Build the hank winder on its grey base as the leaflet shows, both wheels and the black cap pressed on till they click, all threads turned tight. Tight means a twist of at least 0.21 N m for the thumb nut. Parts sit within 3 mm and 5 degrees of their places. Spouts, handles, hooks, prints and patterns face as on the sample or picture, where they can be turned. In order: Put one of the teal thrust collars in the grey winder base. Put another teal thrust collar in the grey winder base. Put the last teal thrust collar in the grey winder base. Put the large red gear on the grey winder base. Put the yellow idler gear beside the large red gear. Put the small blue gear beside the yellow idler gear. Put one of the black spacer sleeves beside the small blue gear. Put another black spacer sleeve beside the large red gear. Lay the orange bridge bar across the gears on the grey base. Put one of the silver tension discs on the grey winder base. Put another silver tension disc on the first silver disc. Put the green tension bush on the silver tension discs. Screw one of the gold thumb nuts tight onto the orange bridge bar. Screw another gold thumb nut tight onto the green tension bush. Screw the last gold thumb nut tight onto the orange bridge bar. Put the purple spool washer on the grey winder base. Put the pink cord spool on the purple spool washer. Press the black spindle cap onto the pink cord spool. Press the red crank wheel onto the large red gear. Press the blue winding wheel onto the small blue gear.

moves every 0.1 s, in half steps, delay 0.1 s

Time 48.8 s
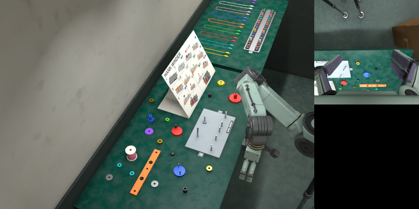C546 R571777427500600500456500410120e582744513

hold
B500499500
B501497500
B503494500
B505491500
B507488500
B508485500
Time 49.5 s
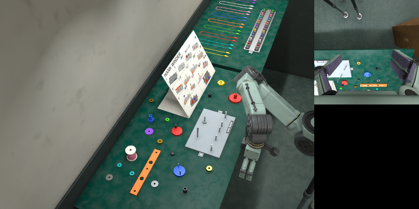C546 R571777430500600500456500410120e582744517

B509482500
B510479500
B512477500
B514475500
B515472501
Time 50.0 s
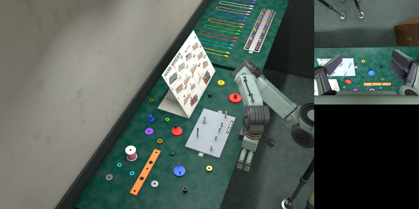C546 R571777442500600500456500410120e581744529

B516469501
B517467500
B518464500
B519463500
B520461500
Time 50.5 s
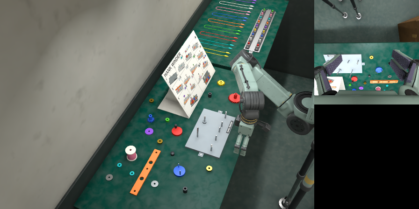C546 R571777461500600500456500410120e581744549

B521460500
B522459501
B523457501
B523455500
B523454500
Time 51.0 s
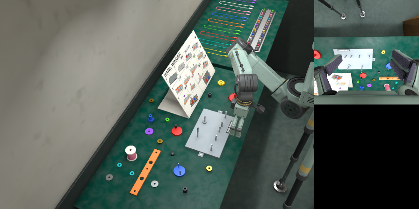C546 R570777485500600500456500410120e580744574

B524454500
B525454501
B525452501
B525452500
B524452500
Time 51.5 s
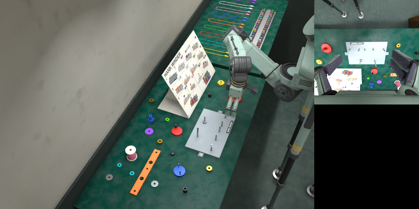C546 R569777513500600500456500410120e579744601

B525452500
B524453501
B524454500
B524454500
B524455500
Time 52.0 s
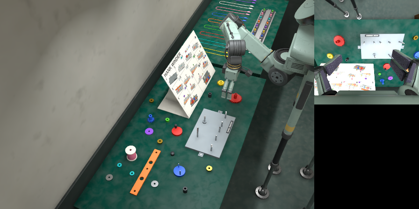C546 R569777540500600500456500410120e578744629

B523457501
B522458501
B521459500
B520461500
B519462500
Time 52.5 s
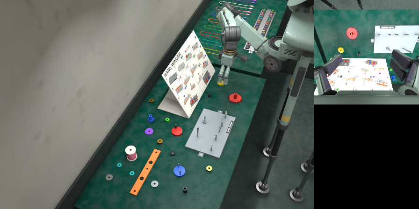C546 R568777565500600500456500410120e578744653

B518464500
B517466500
B517469501
B516471501
B514474500
